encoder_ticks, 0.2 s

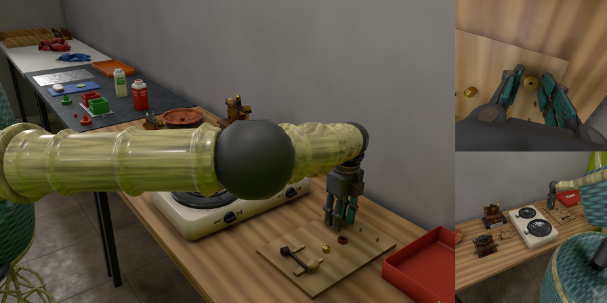R joints 108 57 54 83 103 71 -64, 811 -517 35, 1 0 -100, 99 -10 1, 39. Torso joints 630. Base. Camera 22 -1004 667, 57 69 -44, 77 -64 -1
3279,2701,2665,2993,3214,2851,1324,39,630,0,0,2048

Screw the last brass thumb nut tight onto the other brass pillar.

3280,2699,2663,2994,3211,2852,1327,0,630,0,0,2048
